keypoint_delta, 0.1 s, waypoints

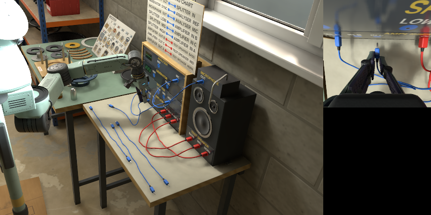R -35 880 1503, 21 97 13, 51 0 -86, 11. Base. Camera 954, 4 52 85, 100 -7 0

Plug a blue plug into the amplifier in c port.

R505506502505500492494500511 B500500500
